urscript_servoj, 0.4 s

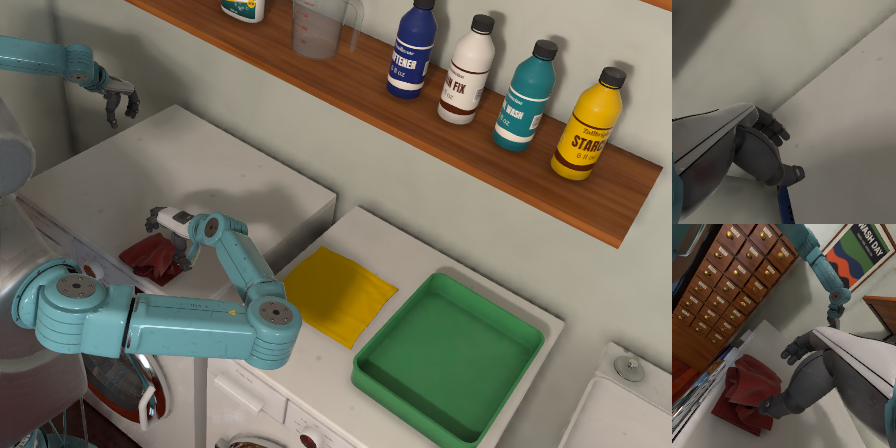R joints 82 51 -88 114 113 -33 -43, 428 -52 938, 3 38 -93, 8 92 38, 71, tips 15 4 125, 21 90 126, 4 89 125. L joints 119 47 -121 85 74 -50 56, 641 317 977, 1 0 -100, -99 -14 0, 46, tips 15 -17 125, 21 -77 125, 4 -78 125. Torso joints 272. Base. Camera -278 -843 1982, 65 35 -67, 58 -81 14
servoj([1.4394, 0.8872, -1.5277, 1.9813, 1.9700, -0.5773, -0.7557]) # right
rq_move(68) # right
set_thumb([0.015, 0.004, 0.125]) # right
set_index([0.021, 0.090, 0.126]) # right
set_middle([0.004, 0.089, 0.125]) # right
servoj([2.0750, 0.8137, -2.1125, 1.4894, 1.2968, -0.8686, 0.9744]) # left
rq_move(134) # left
set_thumb([0.015, -0.017, 0.125]) # left
set_index([0.021, -0.077, 0.125]) # left
set_middle([0.004, -0.078, 0.125]) # left
set_torso([0.272])
set_base([0.000, 0.000, 0.0000])

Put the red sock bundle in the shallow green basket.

servoj([1.6774, 0.8590, -1.7032, 2.1682, 1.2982, -0.5444, 0.2135]) # right
rq_move(0) # right
set_thumb([0.015, -0.013, 0.123]) # right
set_index([0.021, 0.105, 0.125]) # right
set_middle([0.004, 0.106, 0.125]) # right
servoj([2.0743, 0.8133, -2.1125, 1.4884, 1.2971, -0.8682, 0.9741]) # left
rq_move(133) # left
set_thumb([0.015, -0.016, 0.125]) # left
set_base([0.000, 0.000, -0.0001])
